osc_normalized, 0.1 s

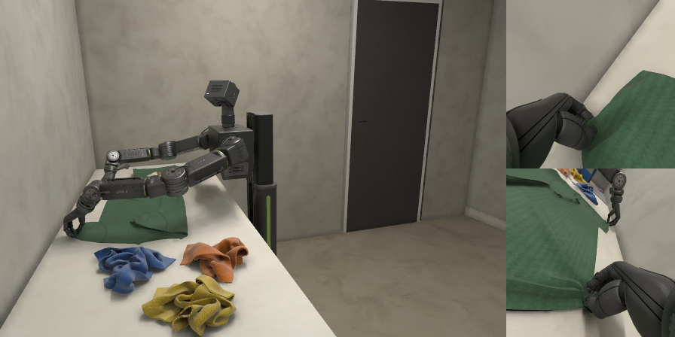R 635 -224 813, 0 0 -100, 30 95 0, 0, tips 14 39 101, 19 51 106, 3 52 105, -11 46 103, -23 46 92. L 720 250 813, 1 -1 -100, -95 31 -1, 0, tips 13 -41 100, 17 -52 105, 3 -50 105, -11 -46 103, -24 -47 92. Base. Camera 421 1654 1372, -28 -93 -24, -96 29 -2

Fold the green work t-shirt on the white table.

[0.000, 0.000, 0.000, 0.000, 0.000, 0.000, 1.00, 0.000, 0.000, 0.000, 0.000, 0.000, 0.000, 0.000, 0.000, 0.000, 0.000, 0.000, 0.000, 0.000, 0.000, 0.000, 0.000, 0.000, 0.000, 0.000, 0.000, 0.000, 1.00, 0.000, 0.000, 0.000, 0.000, 0.000, 0.000, 0.000, 0.012, -0.003, 0.000, 0.000, 0.000, 0.006, 0.005, 0.000, 0.000, 0.000, 0.000]
